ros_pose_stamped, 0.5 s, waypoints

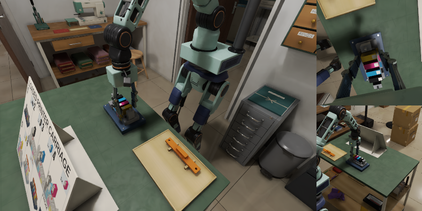R 556 47 95, 1 0 -100, 100 -3 1, 62. Base. Camera 771 513 530, -49 -58 -65, -78 62 4
pose: {position: {x: 0.5559, y: 0.0474, z: 0.0954}, orientation: {x: 0.717, y: 0.697, z: 0.002, w: 0.004}}
gripper: {position: 0.0617}
base: {forward: 0.0000, left: 0.0000, turn_left: 0.000}

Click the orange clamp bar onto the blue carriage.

pose: {position: {x: 0.5389, y: 0.1185, z: 0.1443}, orientation: {x: 0.717, y: 0.697, z: 0.002, w: 0.003}}
base: {forward: -0.0001, left: 0.0000, turn_left: 0.000}
